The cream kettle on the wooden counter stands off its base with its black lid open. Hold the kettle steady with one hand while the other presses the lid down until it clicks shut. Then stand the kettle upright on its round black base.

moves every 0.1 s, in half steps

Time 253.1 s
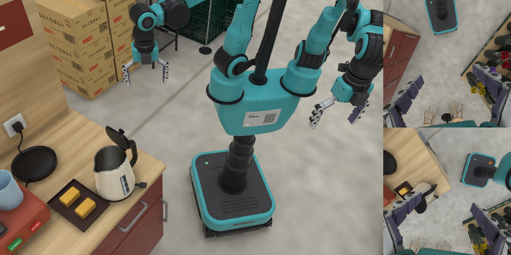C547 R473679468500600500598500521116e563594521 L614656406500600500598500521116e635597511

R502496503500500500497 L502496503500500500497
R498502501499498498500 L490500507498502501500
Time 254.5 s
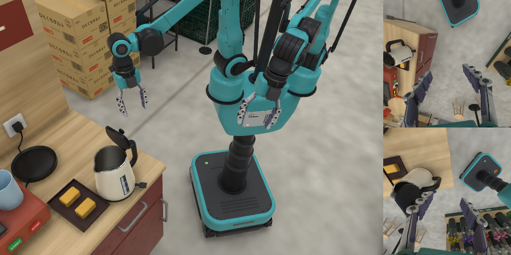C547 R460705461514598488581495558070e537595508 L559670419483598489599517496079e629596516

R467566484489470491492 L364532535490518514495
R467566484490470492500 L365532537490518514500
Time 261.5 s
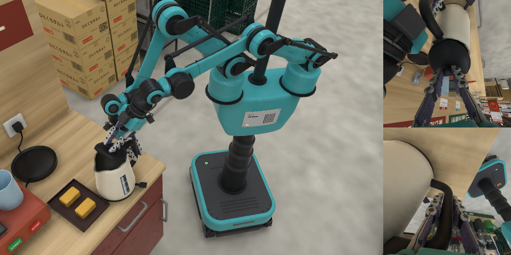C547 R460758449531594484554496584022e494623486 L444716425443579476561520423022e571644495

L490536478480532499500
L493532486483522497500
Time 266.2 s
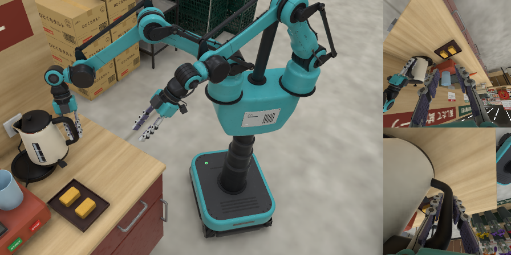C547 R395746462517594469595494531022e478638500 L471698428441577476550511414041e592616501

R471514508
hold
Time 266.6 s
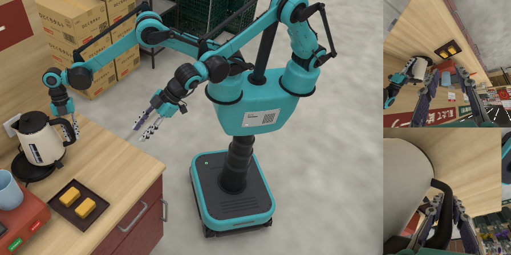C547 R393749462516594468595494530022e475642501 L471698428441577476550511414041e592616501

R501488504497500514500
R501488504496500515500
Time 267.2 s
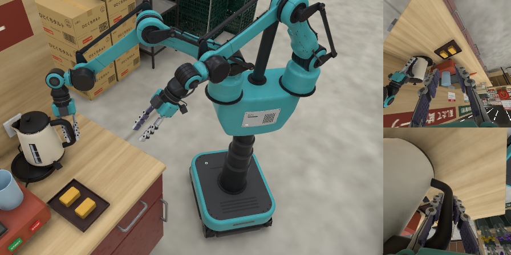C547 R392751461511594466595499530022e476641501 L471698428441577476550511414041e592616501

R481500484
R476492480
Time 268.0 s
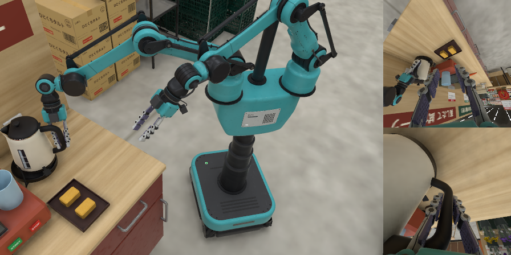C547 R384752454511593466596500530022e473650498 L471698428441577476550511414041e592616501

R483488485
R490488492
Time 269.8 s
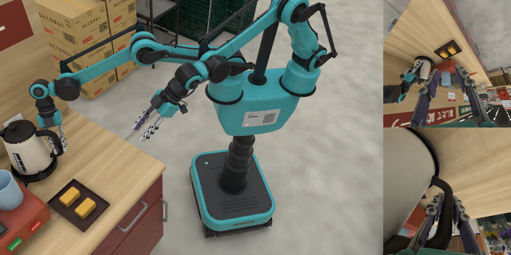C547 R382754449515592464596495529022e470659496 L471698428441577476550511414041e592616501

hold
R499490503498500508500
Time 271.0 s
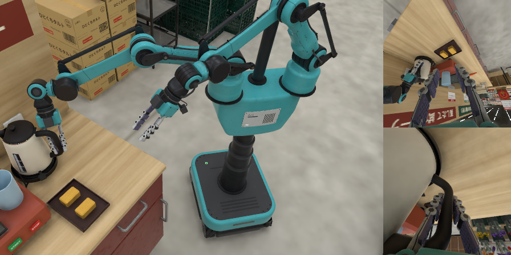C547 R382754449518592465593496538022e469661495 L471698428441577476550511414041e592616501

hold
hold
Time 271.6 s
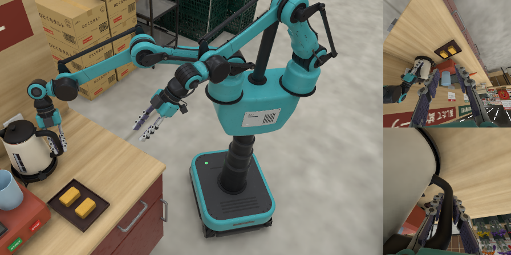C547 R382754449518591464593496536022e469662496 L471698428441577476550511414041e592616501

R503490493503526501500
R503490491503530501500
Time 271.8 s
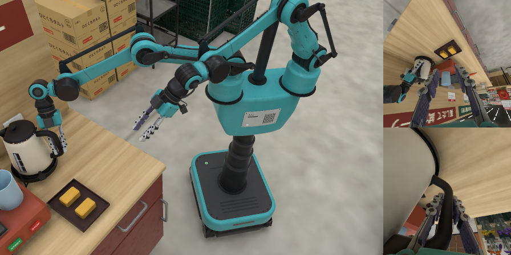C547 R383754448516591463595495529022e470660496 L471698428441577476550511414041e592616501

R504488488501530502500
R504488488501526502500
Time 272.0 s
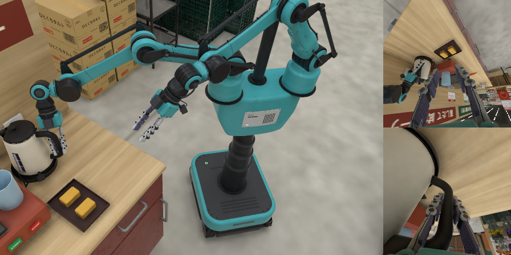C547 R383754446514592463598494521022e470658495 L471698427441577476550511414041e592616501

R505490489499522503500
R503492493499516503500
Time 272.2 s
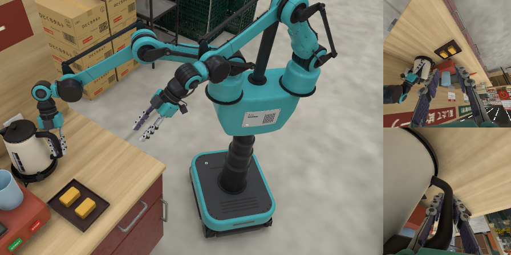C547 R383754445511592462599494516022e471656495 L471698428441577476550511414041e592616501

R502496499
R501496502
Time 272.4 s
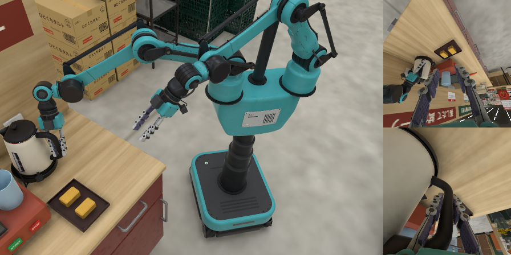C547 R383754445510592462599495514022e471655494 L471698428441577476550511414041e592616501

hold
hold
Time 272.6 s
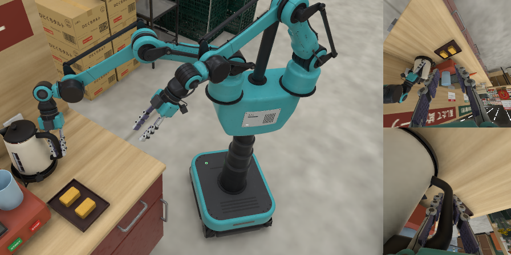C547 R383754445510592462599495514022e471655494 L471698428441577476550511414041e592616501

R501488504498500511500
hold
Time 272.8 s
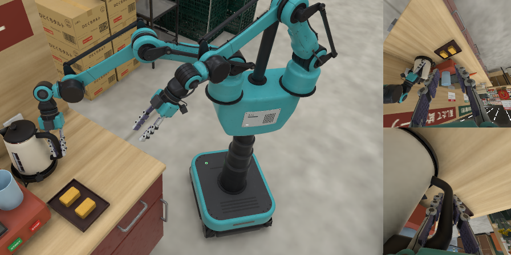C547 R383754445509592462599496513022e472655494 L471698428441577476550511414041e592616501

hold
hold
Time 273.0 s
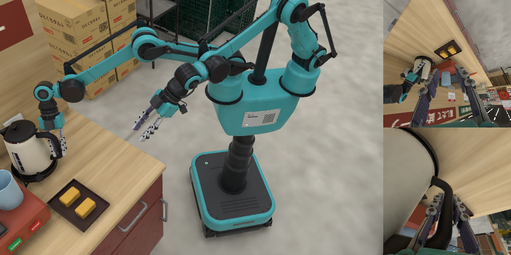C547 R383754445509592462599496514022e472654494 L471698428441577476550511414041e592616501

R503486505496500512500
hold
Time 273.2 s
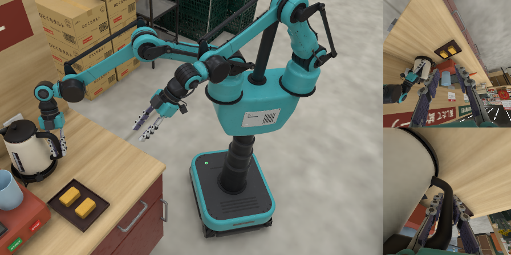C547 R383754445509592461599496514022e472654495 L471698428441577476550511414041e592616501

R502486503498500511500
hold
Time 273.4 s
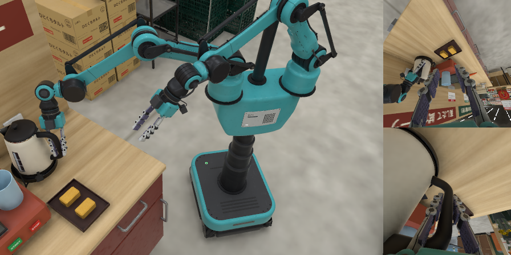C547 R383754445509591460599497514022e472653495 L471698428441577476550511414041e592616501

hold
R501496502502500499518
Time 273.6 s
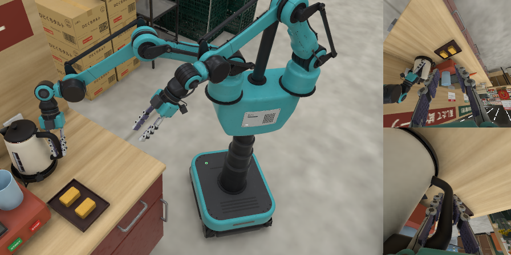C547 R383754445509592461599496514022e472653495 L471698428441577476550511414041e592616501

hold
hold
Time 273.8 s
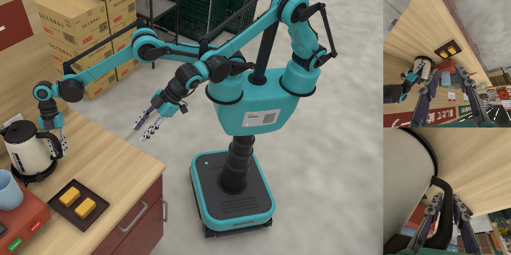C547 R383754445510592461599495514034e471655494 L471698428441577476550511414041e592616501

hold
hold
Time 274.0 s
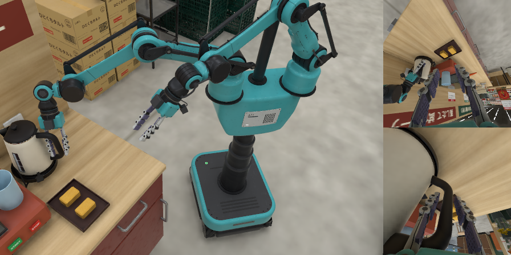C547 R383754445510592461599495514040e472655494 L471698428441577476550511414041e592616501

hold
hold
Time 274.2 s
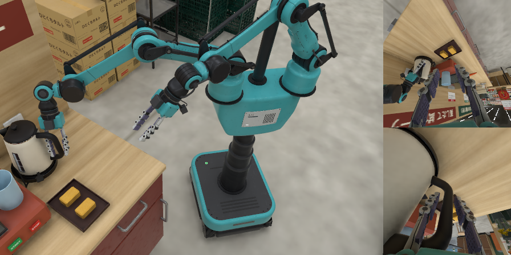C547 R383754445509592461599496514040e472655494 L471698428441577476550511414041e592616501

hold
R502484513505510504507
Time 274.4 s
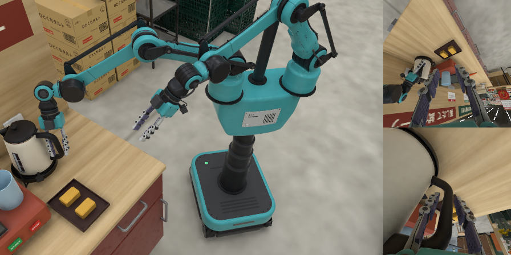C547 R383754445509592461599496514040e472654494 L471698428441577476550511414041e592616501

R499470523509520506510
R498444536509522506500
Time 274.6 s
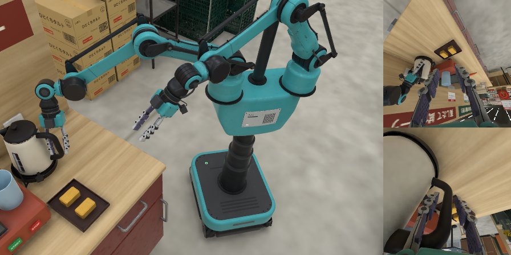C547 R383752447505593463600497507049e473651495 L471698428441577476550511414041e592616501

R499420544508518504500
R500396553
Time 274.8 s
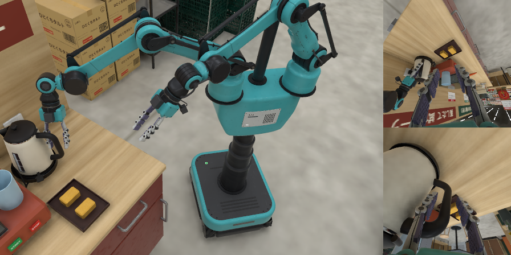C547 R383745450502594465600498502050e475646496 L471698428441577476550511414041e592616501

R503382557503506501500
R511378555
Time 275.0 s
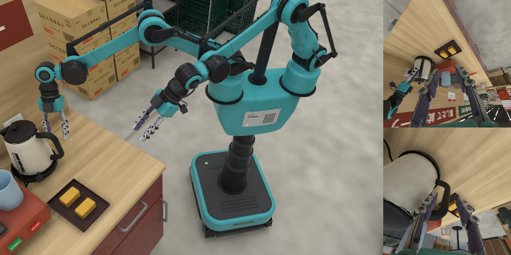C547 R383735455502594466600499501050e478639498 L471698428441577476550511414041e592616501

R518384551
R521406541
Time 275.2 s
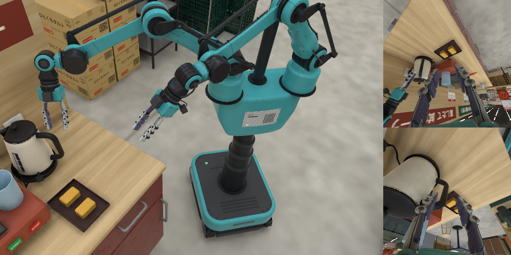C547 R384726459502594466600498501050e481633501 L471698428441577476550511414041e592616501

R519430531
R512460518
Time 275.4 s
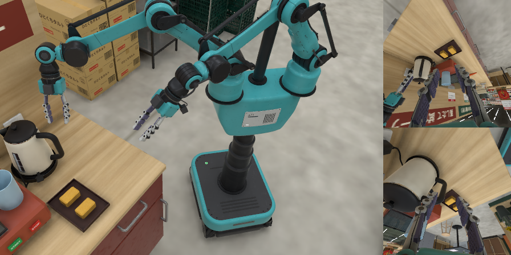C547 R386721461502594466600499501050e484629502 L471698428441577476550511414041e592616501

hold
hold
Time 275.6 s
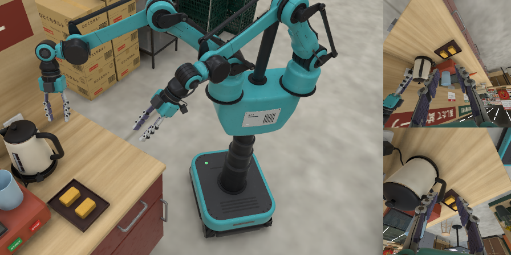C547 R386720461502594466600498501050e485628503 L471698428441577476550511414041e592616501

R502494503
hold
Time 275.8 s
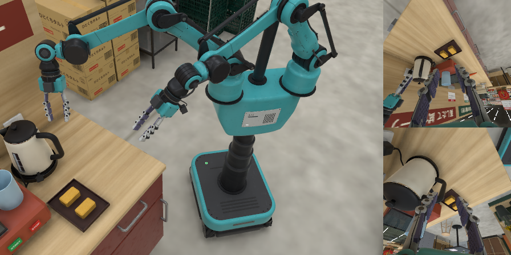C547 R386720461502594466600498501050e485628503 L471698428441577476550511414041e592616501

hold
R502496503
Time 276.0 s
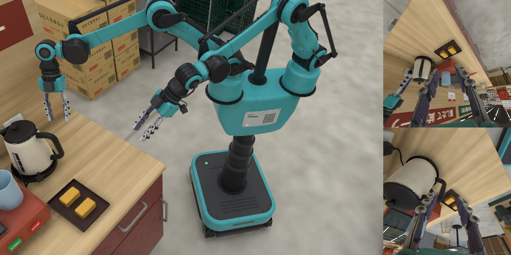C547 R386720462502594466600498501050e485627503 L471698428441577476550511414041e592616501

hold
hold
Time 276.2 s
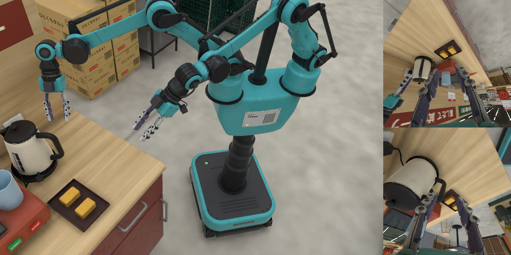C547 R386720462502594466600498501050e485627503 L471698428441577476550511414041e592616501

hold
hold
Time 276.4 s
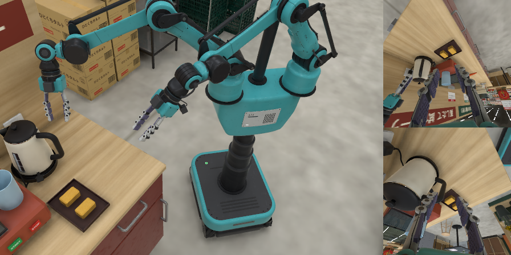C547 R386720462502594466600498501050e485627503 L471698428441577476550511414041e592616501

hold
hold
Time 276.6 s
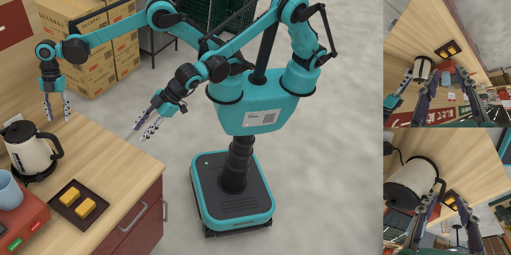C547 R386720462502594466600498501050e485627503 L471698428441577476550511414041e592616501

done
